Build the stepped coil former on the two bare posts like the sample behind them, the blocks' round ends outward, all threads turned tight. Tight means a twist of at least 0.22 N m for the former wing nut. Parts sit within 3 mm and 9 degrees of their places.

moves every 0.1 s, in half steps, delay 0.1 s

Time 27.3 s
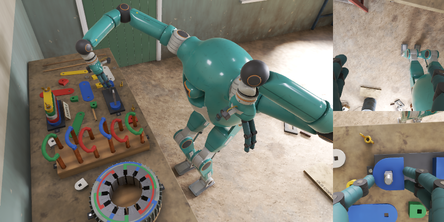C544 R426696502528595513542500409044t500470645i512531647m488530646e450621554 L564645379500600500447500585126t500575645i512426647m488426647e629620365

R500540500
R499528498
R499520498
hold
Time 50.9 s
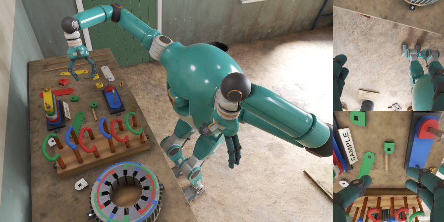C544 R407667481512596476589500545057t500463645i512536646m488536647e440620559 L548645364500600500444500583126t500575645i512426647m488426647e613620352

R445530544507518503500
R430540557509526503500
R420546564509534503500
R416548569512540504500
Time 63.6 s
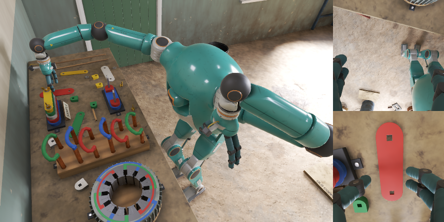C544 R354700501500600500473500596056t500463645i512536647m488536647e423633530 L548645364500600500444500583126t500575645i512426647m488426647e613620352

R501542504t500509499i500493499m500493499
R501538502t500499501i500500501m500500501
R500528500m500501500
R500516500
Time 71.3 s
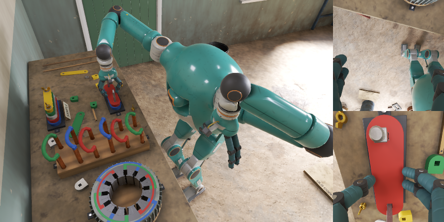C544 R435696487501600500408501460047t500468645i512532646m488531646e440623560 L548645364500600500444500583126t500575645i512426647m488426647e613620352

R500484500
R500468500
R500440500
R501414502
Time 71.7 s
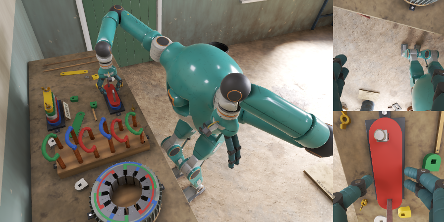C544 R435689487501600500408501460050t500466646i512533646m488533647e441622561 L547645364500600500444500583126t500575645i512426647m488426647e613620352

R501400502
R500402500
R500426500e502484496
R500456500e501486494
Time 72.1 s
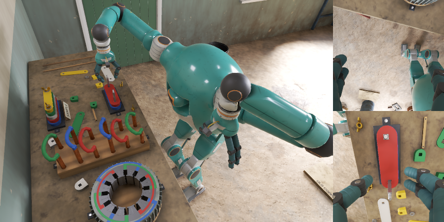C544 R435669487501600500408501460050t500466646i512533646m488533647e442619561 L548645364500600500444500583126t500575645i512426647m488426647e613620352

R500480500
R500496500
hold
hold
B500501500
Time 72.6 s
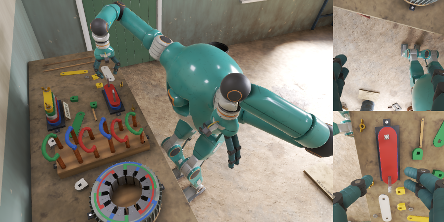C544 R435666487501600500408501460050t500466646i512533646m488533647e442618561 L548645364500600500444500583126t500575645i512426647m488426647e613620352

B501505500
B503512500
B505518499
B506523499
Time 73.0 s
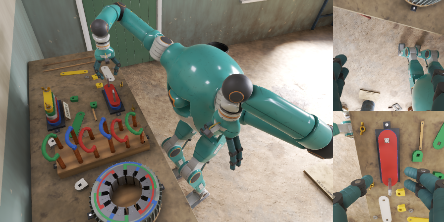C544 R437667483501600500408501460050t500466646i512533646m488533647e444618557 L549645360500600500444501583126t500575645i512426647m488426647e614620348

B508527500
B509531500
B509534499
B509535499
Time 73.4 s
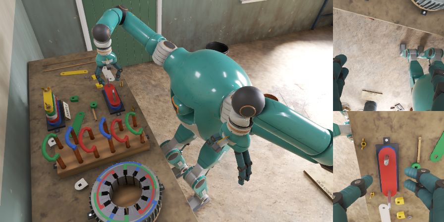C544 R441667470501600500408501460050t500466646i512533646m488533647e449618544 L553645347500600500444500583126t500575645i512426647m488426647e619620335

B510536499
B510535499
B509533499
B508530499
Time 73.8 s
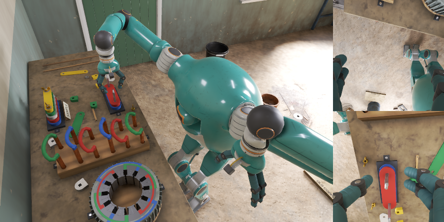C544 R446666456501600501408501460050t500466646i512533646m488533647e454618530 L558645332500600500444500583126t500575645i512426647m488426647e623620320

B507527500
B506522500
B505517500
B503511499
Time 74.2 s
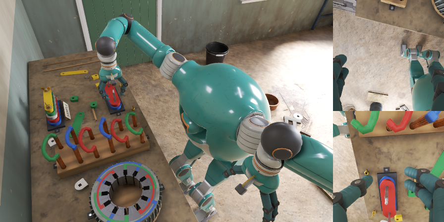C544 R450666446501600501408501460050t500466646i512533646m488533647e457618520 L561645322500600500444500583126t500575645i512426647m488426647e627620310

hold
hold
hold
hold
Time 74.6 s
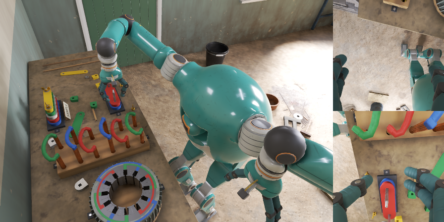C544 R450666446501600500408501461050t500466646i512533646m488533647e458618519 L561645322500600500444500583126t500575645i512426647m488426647e627620309

hold
hold
hold
R487500495500506500500t500498500i500501500m500502500
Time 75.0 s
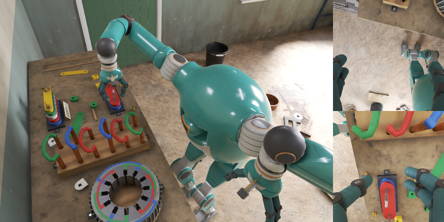C544 R450666445501600500408501461050t500466646i512533646m488533647e458618519 L562645321500600500444500583126t500575645i512426647m488426647e627620309

R471500486500516500500
R446500471503532501500
R421500459503550501500i500501500
R407500452503570501500
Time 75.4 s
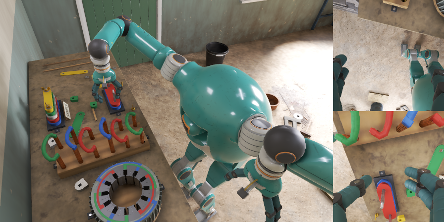C544 R439666440501600501401502483053t500464646i512534646m488534647e453617512 L562645321500600500444500583126t500575645i512426647m488426647e627620309

R404498452503582501500
R408498454504584499500e468490432
R413500458504586499500
R416498458504588499500
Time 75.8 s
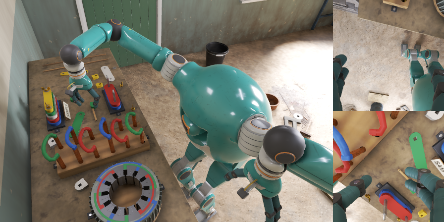C544 R419667430504600503410502543053t500464646i512534646m488535647e445616497 L562645321500600500444500583126t500575645i512426647m488426647e627620309

R419498459504588499500
R421500459504586499500
R423500461503586498500
R423500461501586497500e485500418
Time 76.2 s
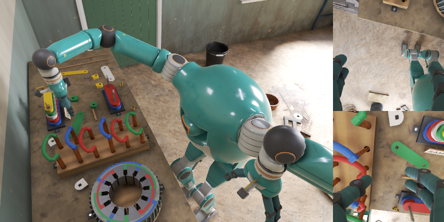C544 R402667421508600503455501589053t500464646i512534646m488535647e440617481 L562645321500600500444500583126t500575645i512426647m488426647e627620309

R421502462501584497500
R424514462501582497500
R430534465501580497500
R449560474501580497500
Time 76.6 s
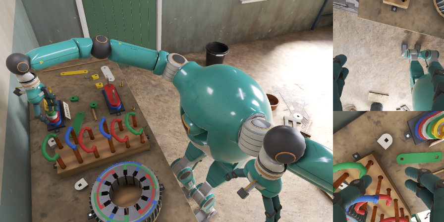C544 R386670414511599498515500599053t500464646i512534646m488535647e438621460 L562645321500600500444500583126t500575645i512426647m488426647e627620309

R467586486501582497500
R482600495498578497500
R493598497498566497500
R498578501499546498500
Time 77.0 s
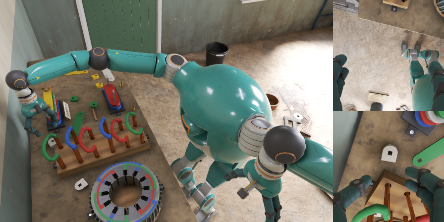C544 R382690412511599491565500576053t500464646i512534646m488535647e436631461 L562645321500600500445500583126t500575645i512426647m488426647e627620309

R500550500500526500500
R500524500500512500500
hold
hold
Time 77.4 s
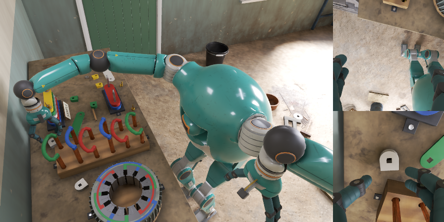C544 R382697412510599490574500567053t500464646i512534646m488535647e436633463 L562645321500600500444500583126t500575645i512426647m488426647e627620309

R499512503
R499526506
R499538506
R499542506
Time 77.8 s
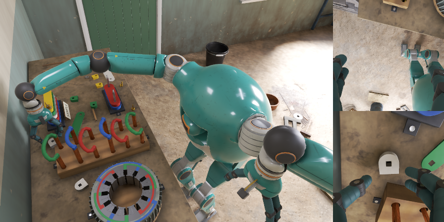C544 R382702412510599490574500567053t500464646i512534646m488535647e435635463 L562645321500600500444500583126t500575645i512426647m488426647e627620309

R499540503
R500530500
R500516500
hold
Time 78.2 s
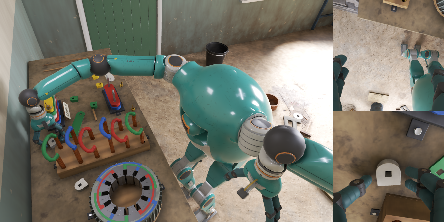C544 R382708413510599490574500568053t500464646i512534646m488535647e435639463 L562645321500600500444500583126t500575645i512426647m488426647e627620309

hold
R500500500
Rt500504500i500496500m500496500
R500502500t500505500i500495500m500495500
Rt500505500m500495500
R500502500t500505500i500495500m500494500
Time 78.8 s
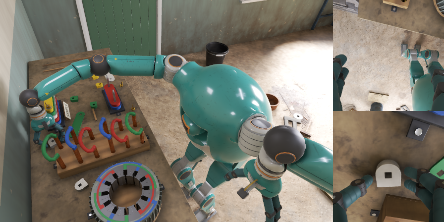C544 R382709413510599490574500568047t500468646i512531646m488531647e435639463 L562645321500600500444500583126t500575645i512426647m488426647e627620309

Rt500505500i500495500m500494500
Rt500505500m500494500
Rt500505500i500496500m500494500
Rt500501499i500500501m500499499
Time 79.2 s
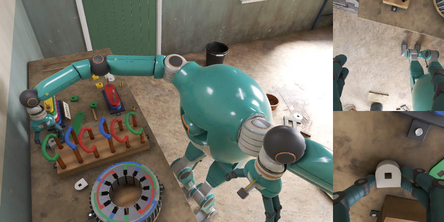C544 R382709413510599490574500568038t500472646i512527646m488526647e435639463 L562645321500600500444500583126t500575645i512426647m488426647e627620309

Rt500507498i500496499m500494498
Rt500514496i500491498m500490497
R500498500t500518494i500487496m500486496
R500488500
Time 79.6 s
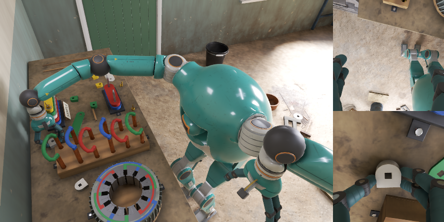C544 R382709413510599490574500568035t500474645i512526647m488526647e435639463 L562645321500600500444500583126t500575645i512426647m488426647e627620309

R501474502i500487496m500485496
R504454507t500516495
R511436517500502500500e504458531
R520422537500504500500e507444560
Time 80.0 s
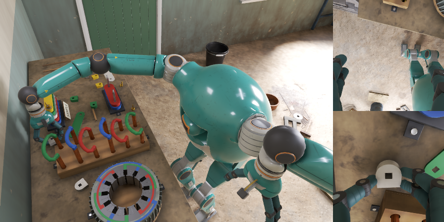C544 R382702414510599490574500567035t500474645i512526646m488526647e436633467 L562645321500600500444500583126t500575645i512426647m488426647e627620309

R533414555500506500500e516442584
R538412566500508500500e519446589
R542416568500510500500
R545424576499510498500
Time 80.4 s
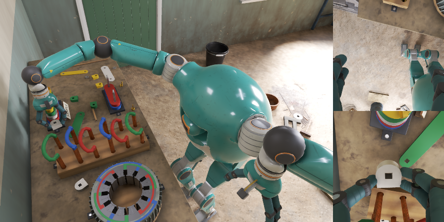C544 R389683426508599489577501563035t500474645i512526646m488526647e440622486 L562645321500600500444500583126t500575645i512426647m488426647e627620309

R551444586501510497500
R555466595502512499500
R559484600502512499500
R560498602499512498500
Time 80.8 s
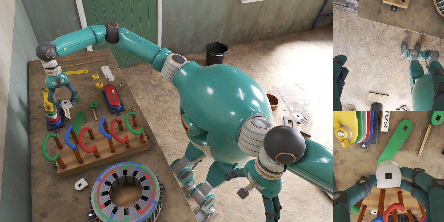C544 R400673444507599489583501556035t500474645i512526646m488526647e450619508 L562645321500600500444500583126t500575645i512426647m488426647e627620309

R560502602499512498500
R560504602502512499500
R560502602502510499500
R560502602501510497500e581526576
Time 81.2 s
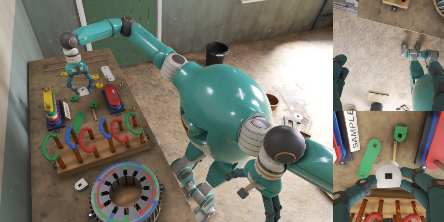C544 R413673467506599488587501549035t500474645i512526646m488525647e466622528 L562645321500600500444500583126t500575645i512426647m488426647e627620309

R558502599501510497500e582532567
R552504588500508500500
R546502578
R532500554502502499500
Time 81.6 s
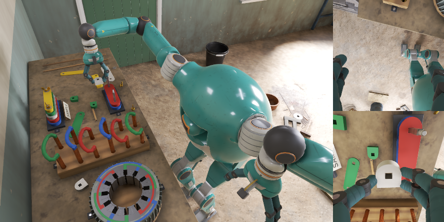C544 R425673487505599487590501543035t500474645i512526646m488525647e483628541 L562645321500600500444500583126t500575645i512426647m488426647e627620309

R519500531
R507500514
hold
R500500500
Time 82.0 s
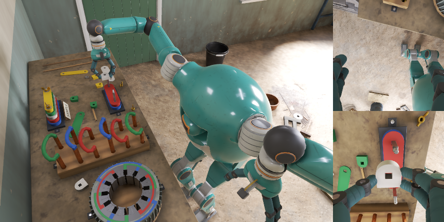C544 R429673493506599488591500542035t500474645i512526646m488525647e486629542 L562645321500600500444500583126t500575645i512426647m488426647e627620309

hold
R499500503
R500502514
R500504529
R502504535500498500500e514512507
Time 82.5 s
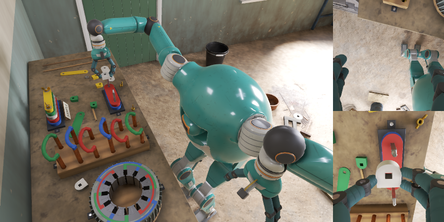C544 R429673496506599488591500542035t500474645i512526646m488525647e488629543 L562645321500600500445500583126t500575645i512426647m488426647e627620309

R501506533
R500514522
R500524507
R500526500
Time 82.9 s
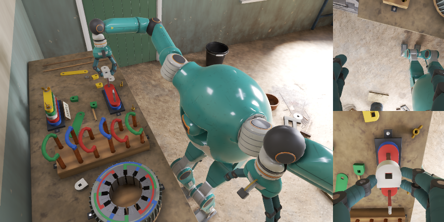C544 R429676501506599488590500543035t500474645i512526646m488525647e491631544 L562645321500600500444500583126t500575645i512426647m488426647e627620309

R500526500
R500522500
R499516498
R500508500
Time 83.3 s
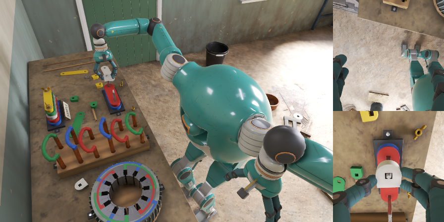C544 R429681501506599488590500543035t500474645i512526646m488526647e491631544 L562645321500600500444500583126t500575645i512426647m488426647e627620309

R500502500
hold
hold
R500510500
R501522497
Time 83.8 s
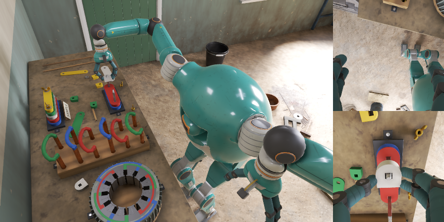C544 R429682501506599488590500543034t500474645i512526646m488526647e491631544 L562645321500600500444500583126t500575645i512426647m488426647e627620309

R501538497e501508502
R501550497e501508502
R501546497e500502500
R501536497e500502500
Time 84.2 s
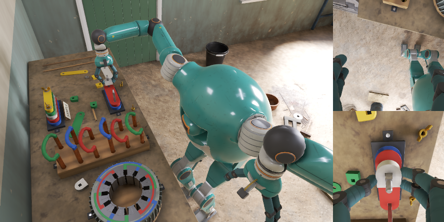C544 R429690501506599488590500543035t500474645i512526646m488526647e491632545 L562645321500600500445500583126t500575645i512426647m488426647e627620309

R501524497
R501516497
R501510497
hold
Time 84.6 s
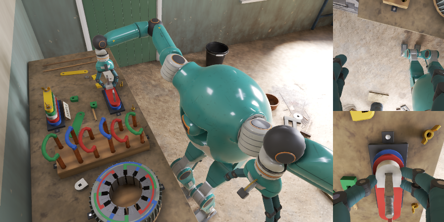C544 R430695501506599488590500543034t500474645i512526646m488525646e491632545 L562645321500600500444500583126t500575645i512426647m488426647e627620309

hold
Rt500508498i500493498m500493498
R499504498t500499500i500499500m500499500
Rt500498500i500501500m500501500
Rt500497500i500503500m500502500
R499502498t500497500i500504500m500504500
R499500498t500493500i500509501m500508500
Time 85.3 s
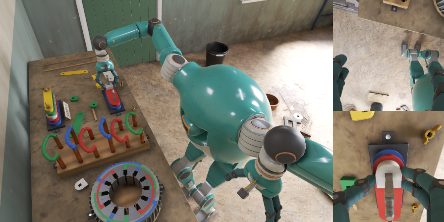C544 R429695501506599488590500543040t500471645i512528646m488528647e491632544 L562645321500600500444500583126t500575645i512426647m488426647e627620309

R500488500t500493500i500510501
R500470500i500507501
R501442502i500502500
R502420499i500499500e497500499
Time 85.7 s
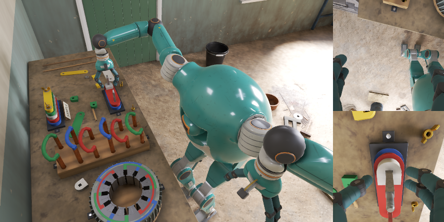C544 R429691501506599488590500543054t500465645i512536647m488535647e492631544 L562645321500600500444500583126t500575645i512426647m488426647e627620309

R502418492500498500500e488500496
R501430480500494500500e480492492
R500452450502482499500e463488484
R498470419502468499500e443482473
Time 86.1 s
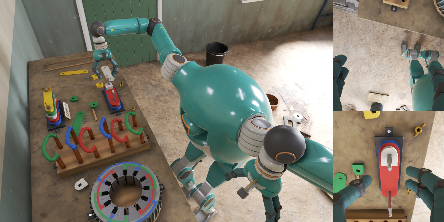C544 R430674498506599488589500546054t500464645i512536647m488535647e487630543 L562645321500600500445500583126t500575645i512426647m488426647e627620309

R497478396503454501500e428476462
R498478383501442502500e417474450
R497478379501434502500
R499480377501430502500
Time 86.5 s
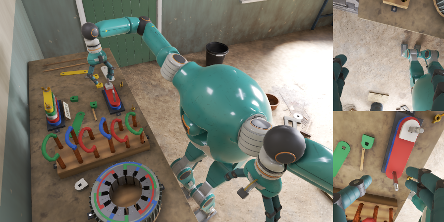C544 R429669474509599493566499575054t500464645i512536647m488535647e470624532 L562645321500600500444500583126t500575645i512426647m488426647e627620309

R499486377499424503500
R499490377501418504500
R498494380501416504500
R497496381498416504500
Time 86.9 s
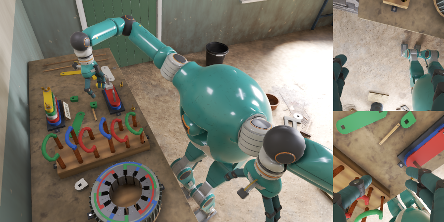C544 R429666448510600500513499599054t500464645i512535647m488535647e453617512 L562645321500600500444500583126t500575645i512426647m488426647e627620309

R499500385497416502500e450480398
R498500387498416504500e459482397
R500498389498416504500e467486399
R499500392497416502500e474492397
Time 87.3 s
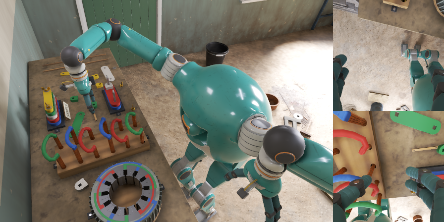C544 R428666423506600504452499587054t500464645i512535647m488535647e444614490 L562645321500600500444501583126t500575645i512426647m488426647e627620309

R498500390495416503500
R498500387495414503500
R498500387497416502500
R499498385497416502500
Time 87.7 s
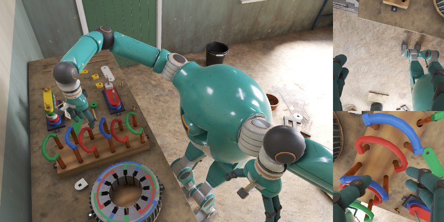C544 R428666399502600505409500542054t500464645i512535647m488535647e440615466 L562645321500600500444500583126t500575645i512426647m488426647e627620309

R499500382496416501500e510510387
R498504380496416501500e519512383
R499520392496426501500e524516397
R499542409496434501500e521530413
